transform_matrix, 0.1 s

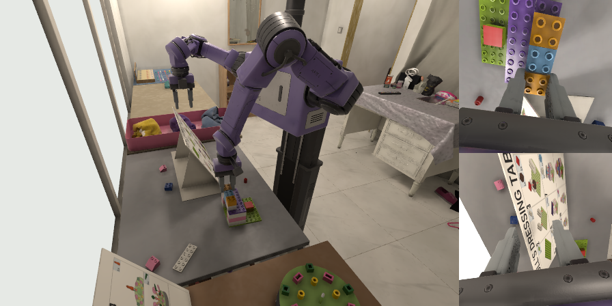R 380 -241 343, 0 0 -100, -97 26 0, 47. L 364 74 112, 0 0 -100, 95 -32 0, 30. Base. Camera 707 629 667, -46 -72 -53, -84 54 0
right matrix: -0.256 -0.967 0.002 0.380 -0.967 0.256 -0.001 -0.241 0.000 -0.003 -1.000 0.343; gripper: 0.047
left matrix: 0.317 0.948 0.002 0.364 0.948 -0.317 0.002 0.074 0.003 0.001 -1.000 0.112; gripper: 0.030
base: 0.000 0.000 0.000

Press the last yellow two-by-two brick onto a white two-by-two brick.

right matrix: -0.256 -0.967 0.001 0.380 -0.967 0.256 0.000 -0.241 -0.001 -0.001 -1.000 0.343
left matrix: 0.318 0.948 0.002 0.364 0.948 -0.318 0.002 0.074 0.002 0.001 -1.000 0.103; gripper: 0.021
